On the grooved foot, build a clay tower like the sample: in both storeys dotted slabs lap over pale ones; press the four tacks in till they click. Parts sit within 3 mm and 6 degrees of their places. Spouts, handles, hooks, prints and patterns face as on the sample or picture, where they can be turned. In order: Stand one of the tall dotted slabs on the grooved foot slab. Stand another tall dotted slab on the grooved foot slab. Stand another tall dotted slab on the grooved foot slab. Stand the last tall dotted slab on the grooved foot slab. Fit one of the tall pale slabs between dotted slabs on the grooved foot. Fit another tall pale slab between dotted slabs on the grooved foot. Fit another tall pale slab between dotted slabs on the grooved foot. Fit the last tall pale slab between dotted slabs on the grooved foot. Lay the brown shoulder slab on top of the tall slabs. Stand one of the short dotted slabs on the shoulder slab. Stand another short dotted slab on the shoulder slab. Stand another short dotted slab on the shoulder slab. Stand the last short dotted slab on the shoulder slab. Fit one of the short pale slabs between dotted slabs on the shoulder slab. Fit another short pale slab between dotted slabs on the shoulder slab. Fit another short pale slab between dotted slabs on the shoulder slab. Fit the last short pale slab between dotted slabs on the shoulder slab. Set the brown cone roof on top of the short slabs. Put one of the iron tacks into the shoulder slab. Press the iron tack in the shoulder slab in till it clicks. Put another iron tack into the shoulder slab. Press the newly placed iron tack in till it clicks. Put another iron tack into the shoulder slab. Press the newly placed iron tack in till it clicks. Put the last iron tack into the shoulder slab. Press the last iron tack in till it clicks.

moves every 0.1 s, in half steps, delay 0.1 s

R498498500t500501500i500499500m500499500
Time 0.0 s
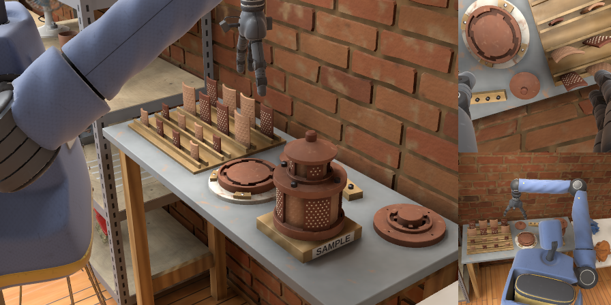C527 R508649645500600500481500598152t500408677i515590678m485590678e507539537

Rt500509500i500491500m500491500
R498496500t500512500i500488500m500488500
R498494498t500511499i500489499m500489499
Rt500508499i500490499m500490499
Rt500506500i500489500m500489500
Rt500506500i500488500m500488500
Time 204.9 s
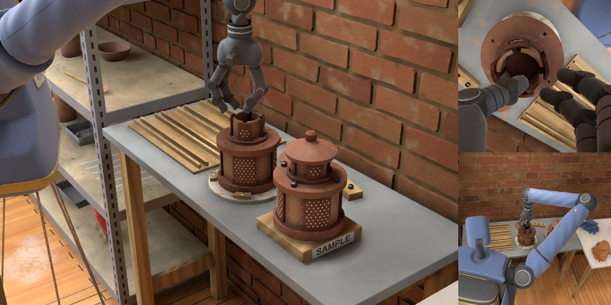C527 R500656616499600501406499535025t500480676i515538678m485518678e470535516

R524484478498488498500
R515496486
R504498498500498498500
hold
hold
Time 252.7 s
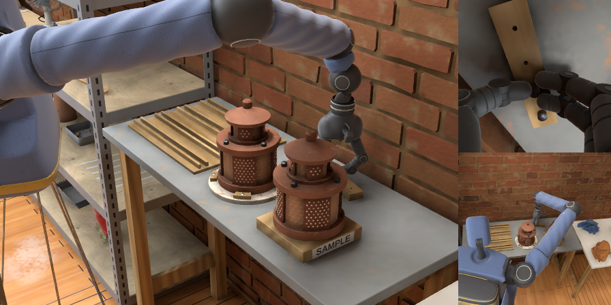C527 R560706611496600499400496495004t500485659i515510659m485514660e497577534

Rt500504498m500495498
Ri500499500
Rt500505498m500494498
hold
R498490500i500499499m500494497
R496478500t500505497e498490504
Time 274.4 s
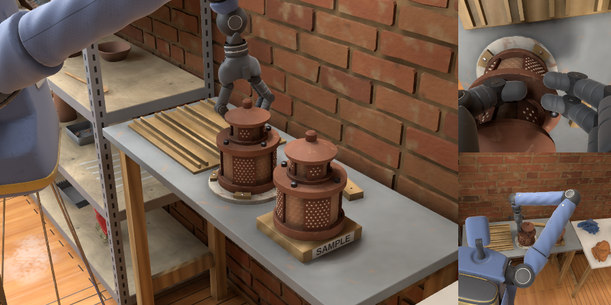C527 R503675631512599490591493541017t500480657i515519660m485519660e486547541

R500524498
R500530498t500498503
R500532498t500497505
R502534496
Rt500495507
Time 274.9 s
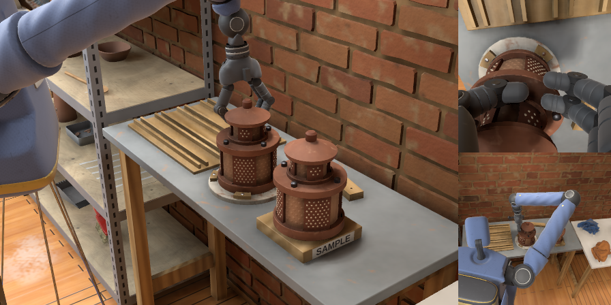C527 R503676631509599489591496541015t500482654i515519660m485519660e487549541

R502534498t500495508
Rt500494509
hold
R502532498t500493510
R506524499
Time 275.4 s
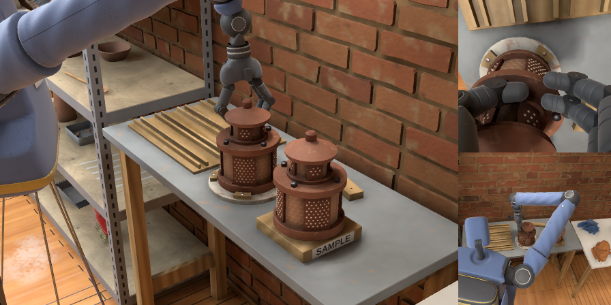C527 R503676631508599489591497541015t500481655i515519660m485519660e487549541

R510516501t500492509
R508508501t500493508
R506500499t500496505e495494490
R502492500
R496484500t500501501
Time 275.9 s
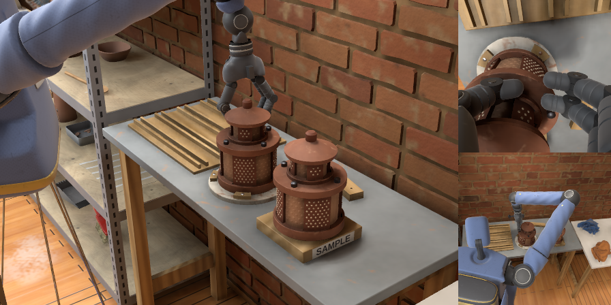C527 R505675632509599489591497541023t500474664i515519660m485519660e486548542

R482478506t500502499
R471476511t500504495
R455482514t500504494
R447488513
R457494508
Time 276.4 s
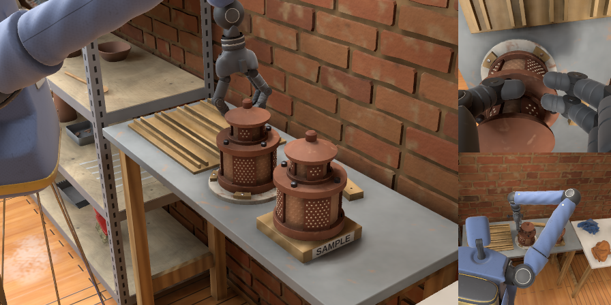C527 R500671633512599490591493541019t500478661i515519660m485519660e484545542

R470498505
R478500504e523544492
R480500504e548598479
R486500501e548608477
Re527566487
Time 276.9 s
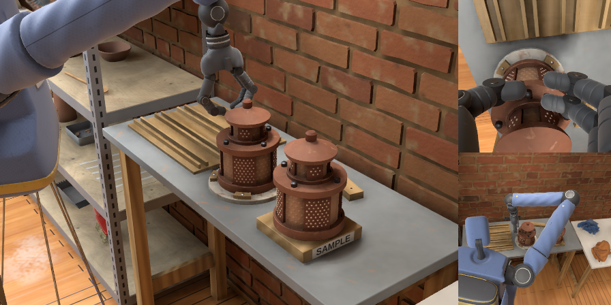C527 R492670635512599490591493542018t500479659i515519660m485519660e489553541

hold
hold
hold
hold
hold
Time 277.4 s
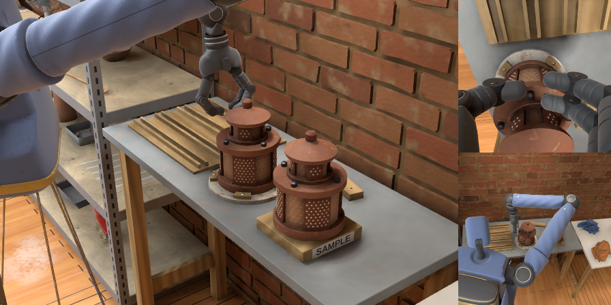C527 R491670635512599490591493541018t500479659i515519660m485519660e492560540

R500500500
hold
hold
hold
R501514510
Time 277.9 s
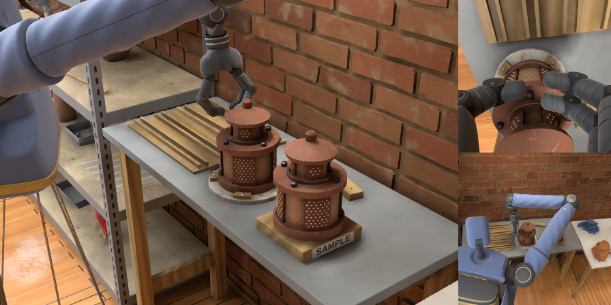C527 R491671635512599490591493541018t500479659i515519660m485519660e492560539

R506530520
R508540523e514524525
R508538521e508510523
R508534515e502498518
R507528505e497490508
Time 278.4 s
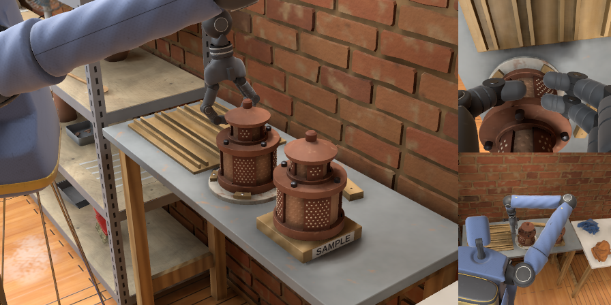C527 R494680639512599490591494541018t500479659i515519660m485519660e494563546

R502516496e494486499
R499508492e493486493
R499500494e495492490
hold
hold
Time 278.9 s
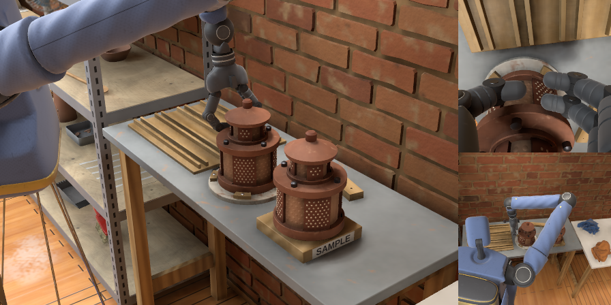C527 R495683638512599490591493541018t500479659i515519660m485519660e493560546

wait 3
R496496502
hold
Re505512493
hold
hold
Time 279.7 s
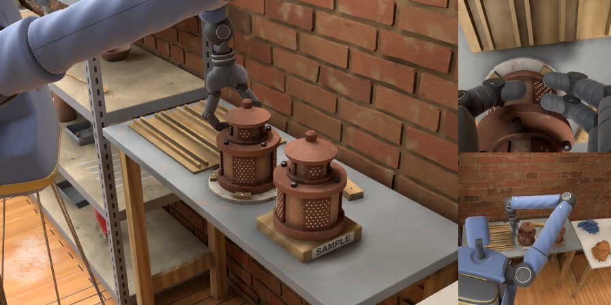C527 R495683638512599490591493542018t500479659i515519660m485519660e493560546

R498498498e498496496
R497498494e493488495
R497498494e493486495
R498496496e495490494
R498496498e497496494
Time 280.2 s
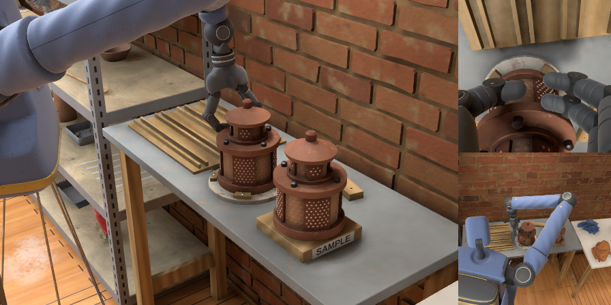C527 R495683637512599490591493541018t500479659i515519660m485519660e492558545

hold
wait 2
R498498498
Rm500501500
R498498498
hold
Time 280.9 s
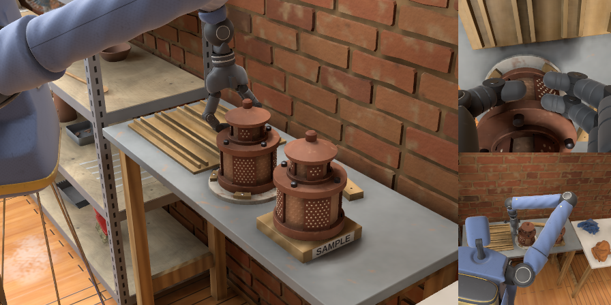C527 R495683636512599490591493542018t500479659i515519660m485520660e491557545

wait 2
R498498500
R498498498m500499499
hold
R498498500
R499498506m500499500
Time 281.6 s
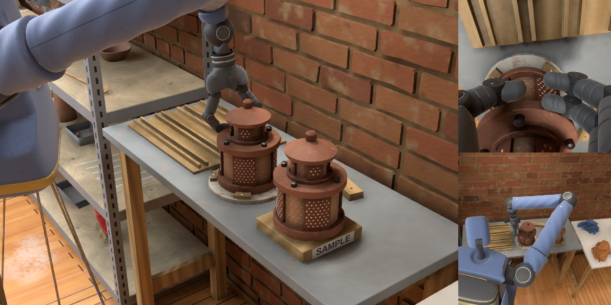C527 R495683636512599490591493542018t500479659i515519660m485520660e491557545

R497496510
R498494516e509516507
R498490520e513524507
R493480515e514532497
R486468505e513538487
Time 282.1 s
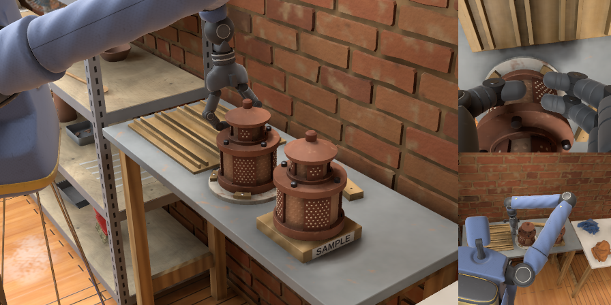C527 R495682639512599490591493541018t500479659i515519660m485519660e493561546

R483462494e506526477
R486460483e497506472
R488460481
R488464483
R491478489
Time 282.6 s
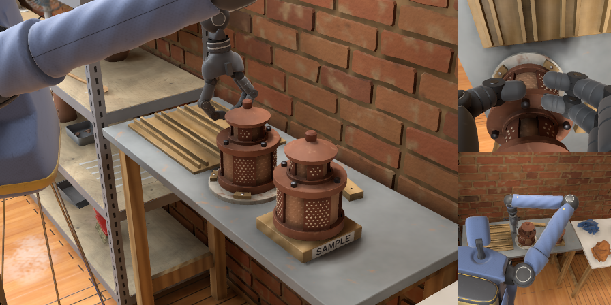C527 R492672636512599491591493542018t500479659i515519660m485519660e492561540

hold
R498498502
hold
R498494502e498494498
R496474500e480456498
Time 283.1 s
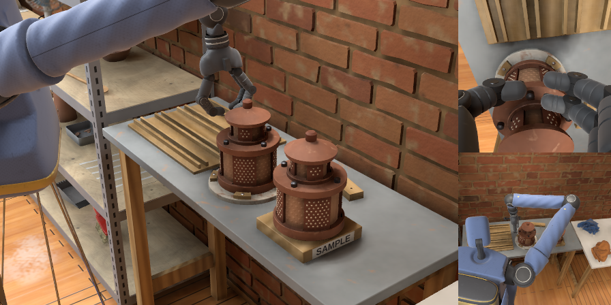C527 R491671635512599490591493541018t500479659i515519660m485519660e492561539

R496450500e460414498
R496426502e449402495
R496416502e457428490
R498410502e464448483
R500406500e464454483
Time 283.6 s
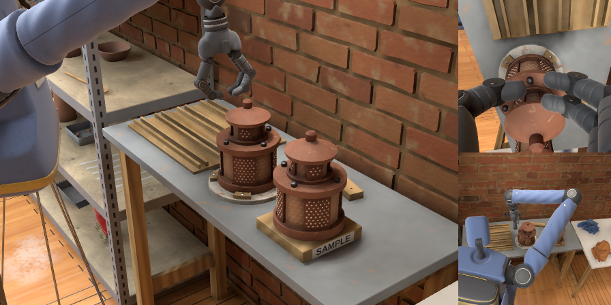C527 R491657635512599490591493542018t500479659i515519660m485519660e483542539

R498412500e461446490
R496426502e453438497
R496452504e464452502
R496480502e484480500
hold
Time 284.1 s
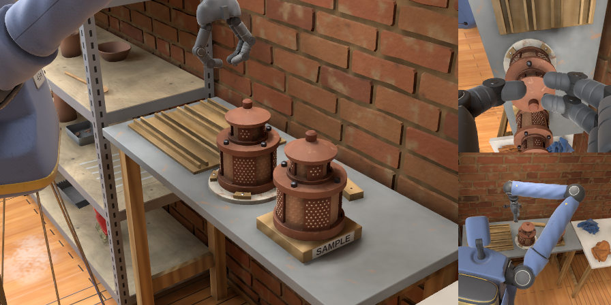C527 R491637635512599490591493541018t500479659i515519660m485519660e472527537

hold
hold
hold
hold
hold
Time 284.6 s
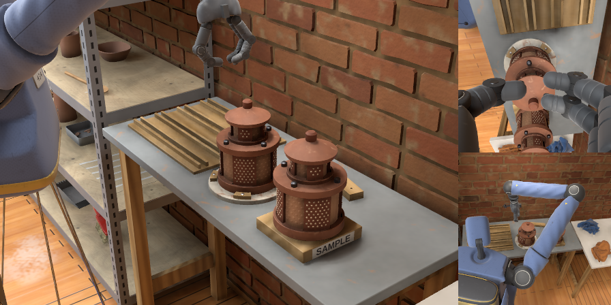C527 R491637634512599490591493541018t500479659i515519660m485519660e471526537

R496498502
hold
hold
hold
hold
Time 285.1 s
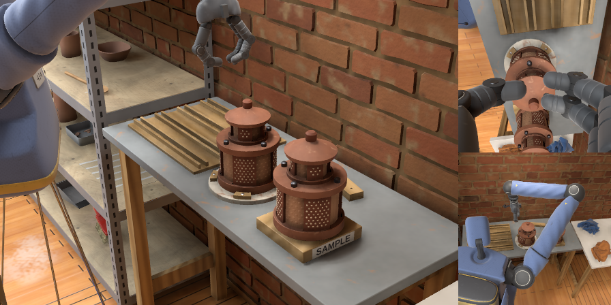C527 R491637635512599490591493541018t500479659i515519660m485519660e471526537

hold
hold
hold
hold
hold
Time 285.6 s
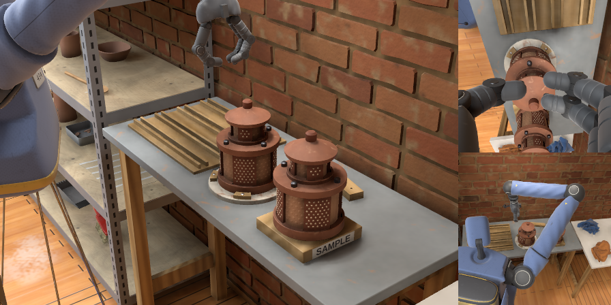C527 R491637635512599490591493541018t500479659i515519660m485519660e471526537

done
